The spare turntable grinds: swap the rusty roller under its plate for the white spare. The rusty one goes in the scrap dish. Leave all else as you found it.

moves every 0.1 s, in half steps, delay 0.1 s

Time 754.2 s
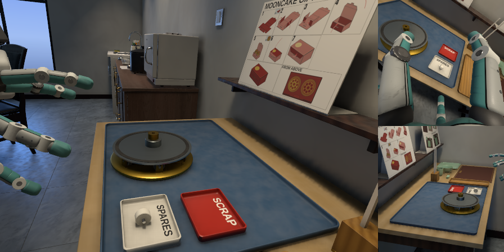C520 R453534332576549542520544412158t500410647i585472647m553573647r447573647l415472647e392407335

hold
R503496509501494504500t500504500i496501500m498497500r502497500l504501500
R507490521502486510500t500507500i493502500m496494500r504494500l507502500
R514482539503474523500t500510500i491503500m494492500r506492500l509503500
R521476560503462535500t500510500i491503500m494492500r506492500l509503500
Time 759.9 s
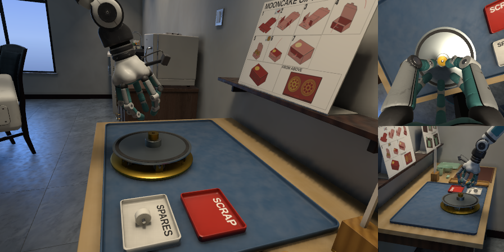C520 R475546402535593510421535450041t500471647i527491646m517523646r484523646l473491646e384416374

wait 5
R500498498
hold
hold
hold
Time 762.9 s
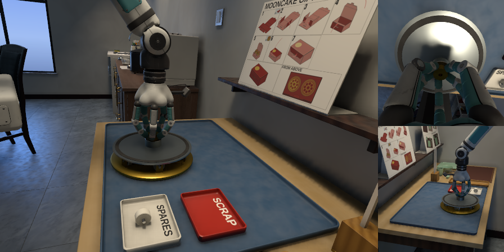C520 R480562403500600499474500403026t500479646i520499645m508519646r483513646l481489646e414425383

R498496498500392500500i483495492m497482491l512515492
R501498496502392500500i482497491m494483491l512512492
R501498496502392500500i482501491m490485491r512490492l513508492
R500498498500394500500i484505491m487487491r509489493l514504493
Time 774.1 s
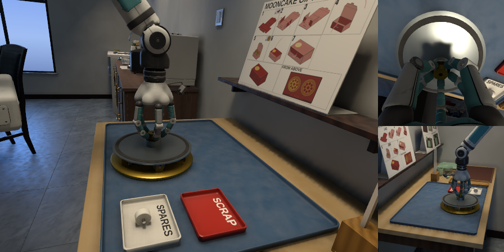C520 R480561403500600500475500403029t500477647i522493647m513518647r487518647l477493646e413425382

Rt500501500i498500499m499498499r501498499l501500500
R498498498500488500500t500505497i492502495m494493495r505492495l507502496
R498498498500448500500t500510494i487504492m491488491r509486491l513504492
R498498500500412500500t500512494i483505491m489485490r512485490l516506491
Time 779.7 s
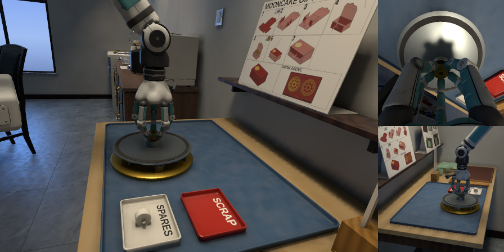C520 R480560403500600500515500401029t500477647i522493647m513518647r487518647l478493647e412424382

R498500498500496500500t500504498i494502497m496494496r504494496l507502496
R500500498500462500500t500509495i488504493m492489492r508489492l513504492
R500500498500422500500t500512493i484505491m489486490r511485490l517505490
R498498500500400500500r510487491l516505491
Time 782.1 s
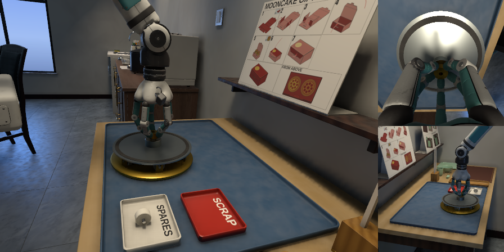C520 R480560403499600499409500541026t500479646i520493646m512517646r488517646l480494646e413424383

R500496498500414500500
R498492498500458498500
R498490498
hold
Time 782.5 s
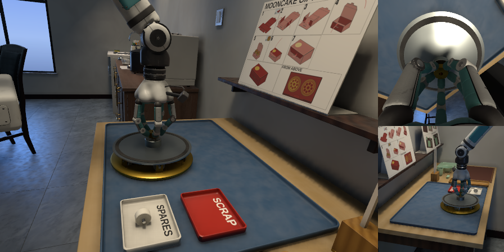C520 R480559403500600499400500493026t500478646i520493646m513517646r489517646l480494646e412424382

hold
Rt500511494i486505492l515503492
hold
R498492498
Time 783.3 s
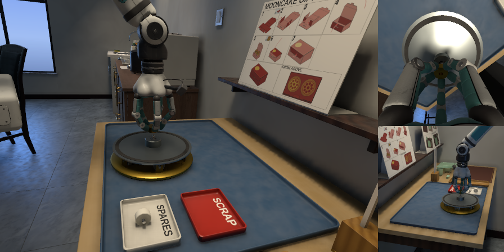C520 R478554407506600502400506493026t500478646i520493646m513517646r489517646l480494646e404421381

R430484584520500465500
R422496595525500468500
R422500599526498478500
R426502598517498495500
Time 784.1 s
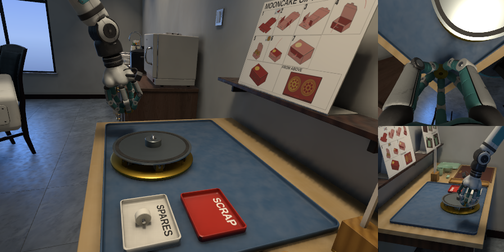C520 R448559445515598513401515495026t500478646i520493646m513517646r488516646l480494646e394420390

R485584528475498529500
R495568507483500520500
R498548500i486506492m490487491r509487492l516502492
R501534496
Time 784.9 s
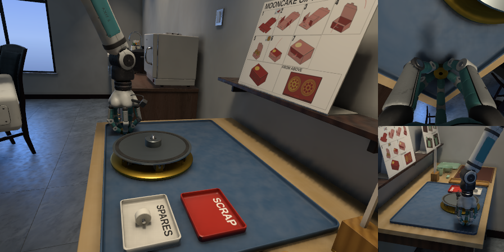C520 R446579449500600500400500494027t500478646i521493646m513517646r488517646l479493646e409430408

Ri501500500m500501500
Rm500501500r500500499l500499500
Rt500499500i501500500r499501500l499499500
Rt500495500i504499500m503504500r497504500l495498500
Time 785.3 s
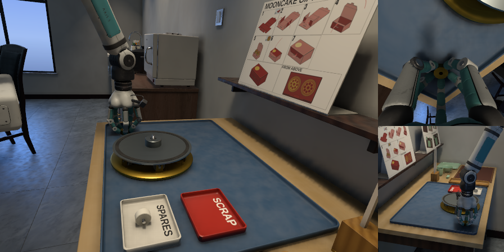C520 R446578449500600500400500494030t500476646i522492646m514519647r487518646l478493646e409430408

Rt500492500i507498500m504506500r495507500l493498500
Rt500494500
hold
hold
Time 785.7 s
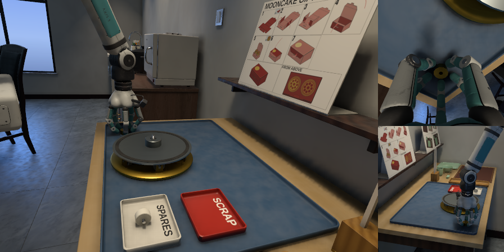C520 R446578449500600500400500494045t500469646i529490646m518524647r482525646l471491646e409430408

R498496498
R498478498
R500454498t500499500i502500500m501502500r499501500l498499500
R501436496505500495500t500495500i505499500m503505500r497504500l494498500
R502426490512502490500t500492500i508498500m505507500r495507500l491497500
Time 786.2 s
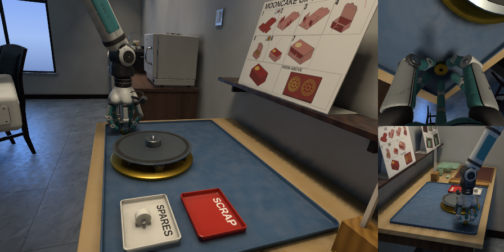C520 R446572449500600500400500494047t500468646i530490646m518525647r482526646l470490647e404426402

R511416471517502484500t500493500i507498500
R524410449520502477500m503504500
R540428425520502473500
R551456407516502472500r499501500
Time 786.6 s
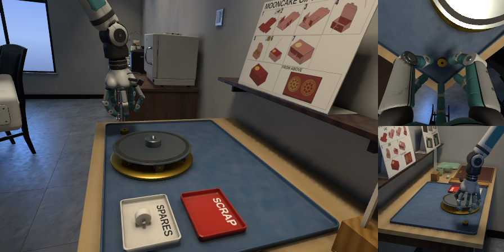C520 R450555442514598513401515496062t500461647i537488646m523532647r477532646l462488647e390418384

R558480398505504479500
R561494396496504485500
R561500396491504491500
R561502396491504491500
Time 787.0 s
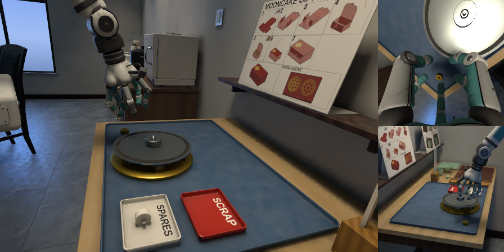C520 R463550421528595516404529499064t500460647i538488646m523532647r477533646l462488647e386416376

R553500407491504493500
R542502426493504493500
R530500450495502495500
R519500471496502497500
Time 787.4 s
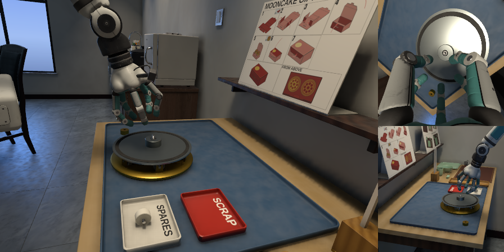C520 R473551404534594512406534501064t500460647i538488646m523532647r477533646l462488647e388417375

R508500485
hold
hold
hold
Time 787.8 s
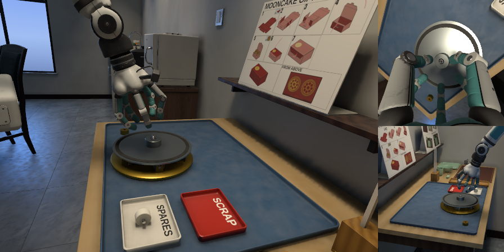C520 R475551401534593510406534501064t500460647i538488646m523532647r477533646l462488647e388417375

hold
R516512502495500519500
R532526505488500539500
R536540506486500548500
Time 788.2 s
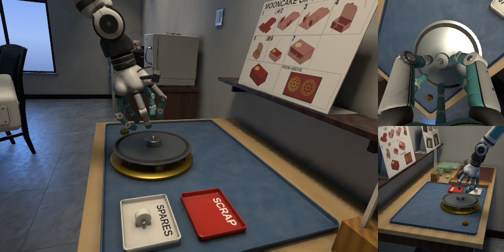C520 R477552402526596508403526500064t500460646i538488646m523532647r477533646l462488647e397419378

R526544504487500545500t500501500i499500500m499498500r500499500l502501500
R512542502492500527500t500505500i496501500m497496500r502496500l505502500
R502538500m497496500
R496530499t500505500i496501500m497496500r503497500l505501500
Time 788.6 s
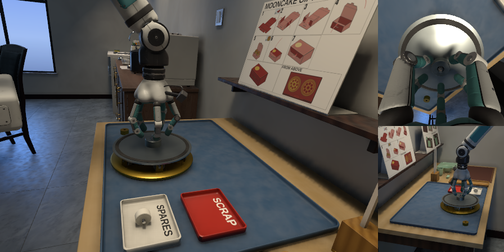C520 R481562403500600499400500499059t500463647i536489646m522530647r477531646l465489647e414425383

R496522499t500505500i496501500m497496500r503497500l505501500
R498512498500500500500t500505500i496501500m497496500r503497500l505501500
Rt500505500i496501500m497496500r502497500l505502500
Rt500505500i496501500m497496500r502496500l500501500
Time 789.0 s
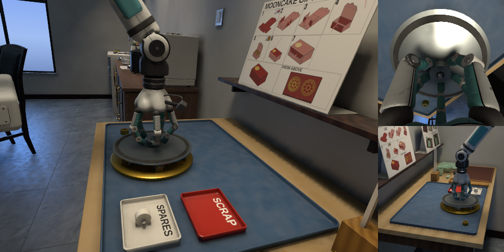C520 R480566403500600499400500499048t500469647i531490646m518526647r481527646l469490647e416426383

Rt500501500i496501500m497496500r502496500l499500500
Rt500499499i496501500m500500499r499500500
Rt500499499i496502500m500500499
Rt500502499i499501500m498497499r502498499l503501499
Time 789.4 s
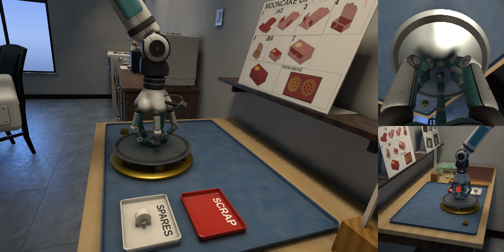C520 R480566402500600499400500499046t500469647i528491647m518524647r481526647l468490647e416426383

Rt500509498i491503496m493490496r507490496l511504496
R498496500t500514494i483505491m488483491r512483491l519506491
R498478500t500517492i478507488m485480487r515480488l524508488
R500458500i479507489r514481489l523508489
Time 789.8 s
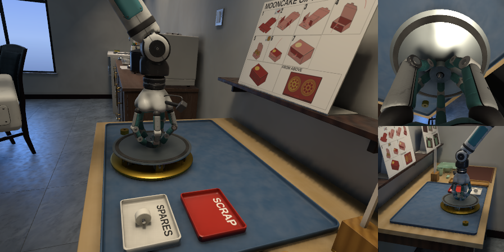C520 R480566403500600499400500499042t500471646i526491646m516523646r482525646l470490646e415426383

R500442498m486480488l522508489
R502436502
R514436525
R528442551
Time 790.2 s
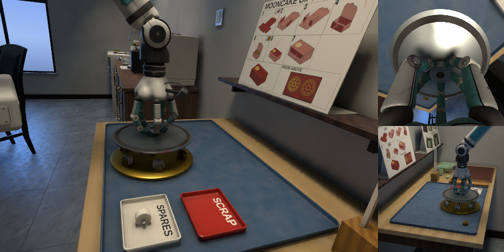C520 R481554403500600499400500499042t500472646i526491646m517523646r482525646l471490646e409423382

R546466578
R558488598
R562502607
R562502609
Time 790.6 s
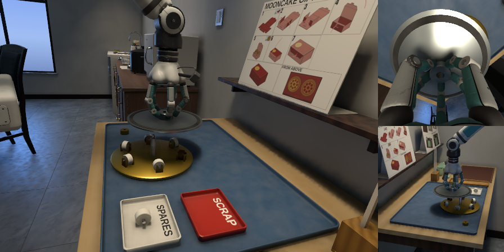C520 R491549421500600499400500499042t500472646i526491646m517522646r482525646l471490646e417428390

R562500607
R562500607
R561512605
R556528596
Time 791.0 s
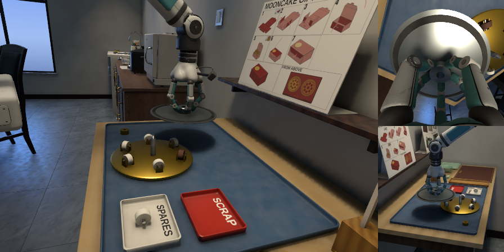C520 R504551445500600499400500499042t500472646i526491646m517522646r482525646l471490646e429440402

R540554567
R522576538
R510574514
R502558502i480507490r512480490
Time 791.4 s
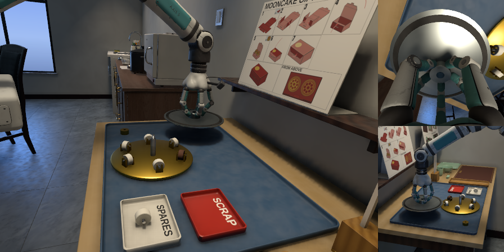C520 R512564458499600499400499499042t500472646i526491646m517522646r482525646l471490646e437453410

R499544496
R499542496
R501532496
R500520498
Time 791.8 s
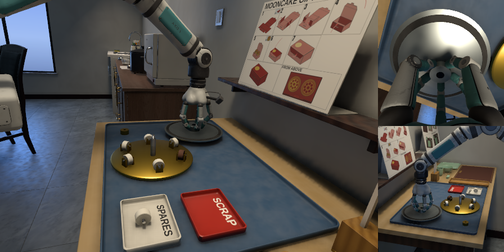C520 R512575458500600499400500499042t500472646i526492646m516522646r482525646l471490646e440458412

R498506498
hold
hold
hold
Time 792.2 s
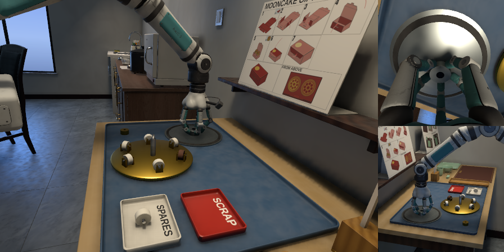C520 R512577458500600499400500499042t500472646i526492646m516523646r482525646l471490646e440458412

R498498498t500508497i490504496m493489495r507490496l511504496
R498498498502502500500t500499500i499500500m500499500r500499500l501500500
Ri501500500m500501500r499500500l499500500
Rm500501500r500501500
Rt500500499i500500499m500501499r500500499l500500499
Rt500499499i501500499r500501499l500500499
Rt500495500i505498500m503504500r497503500l496499500
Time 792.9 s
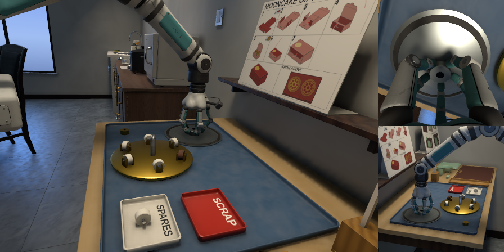C520 R512577458500600500400500500046t500469646i528491646m518524646r481527646l469489646e440458412

Rt500492500i509497500m506508500r495506500l493498500
Rt500494500m504506500r497504500
R500494498t500497500i504499500r499502500l498499500
R500478498l501500500
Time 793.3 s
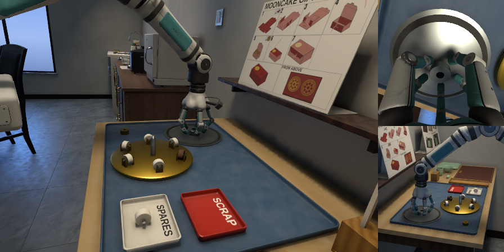C520 R512577458500600500400500500060t500462646i536488646m522531646r477531647l463488646e440458412

R500458498500498500500l501501500
R498432498
R498420498
R498444500
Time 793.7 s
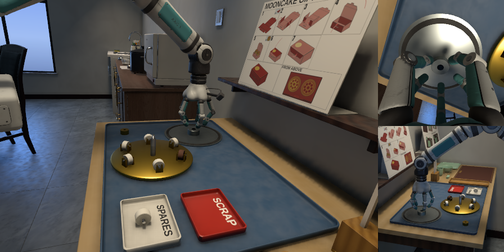C520 R512565458500600500400500499060t500462646i536488646m522531646r478531647l464488646e437452410

R498480500
hold
R500498498
hold
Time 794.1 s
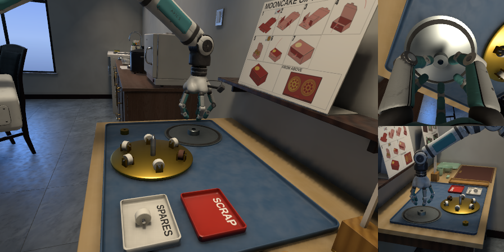C520 R512562458500600500400500499060t500462646i536488646m522531646r478531647l464488646e436451410

hold
hold
R498496498
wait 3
Rt500497502i504499502m502502501r499502501l496499501
Rt500485505i519494504m509512504r491512504l484494503
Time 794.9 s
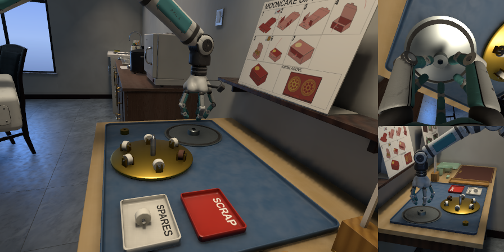C520 R512562458500600500400500499060t500462646i536488646m522531646r477531647l463488646e436451409

Rt500467504i543486501m520526504r482524503l457486501
Rt500459500i564479487m523532501r475534500l436479488
Rt500465496i557481480m522530496r478531496l442481480
hold
